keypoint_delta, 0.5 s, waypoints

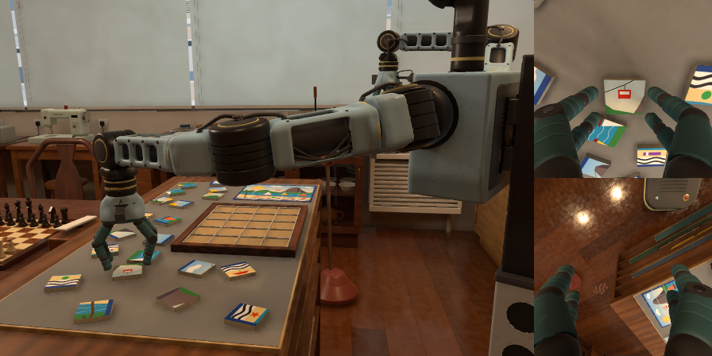R 380 132 1460, 0 100 0, -64 0 -77, 112, tips 19 -66 131, 19 66 131, -19 66 131, -19 -66 131. L -285 352 849, 0 100 0, -97 0 -24, 58, tips 19 37 132, 19 -37 131, -19 -37 131, -19 37 131. Base. Camera 397, 0 22 97, 100 2 0

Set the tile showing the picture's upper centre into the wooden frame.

R500500500500500500500500500 L501521501494499497503499499t500500500i500500500m500500500r500500500 B500500500
